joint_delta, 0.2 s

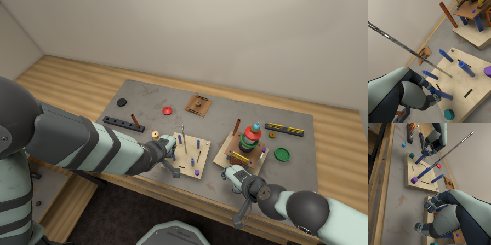R joints 130 55 45 139 35 13 -61, 390 -144 93, 0 0 -100, 71 71 0, 32, tips 13 17 105, 20 62 105, 5 62 105, -8 34 55. L joints 148 -9 31 132 27 18 28, 430 77 98, 0 0 -100, -100 0 0, 1, tips 14 -30 104, 13 -49 105, 5 -38 54, -8 -36 48. Torso joints 680. Base. Camera 219 -87 675, 50 23 -83, 32 -94 -7

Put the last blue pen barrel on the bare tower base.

R500500500500500500500501t500500500i500499500m500500500r500500500 L498499499501500504501499t501492498i501507498m500500500r500500500
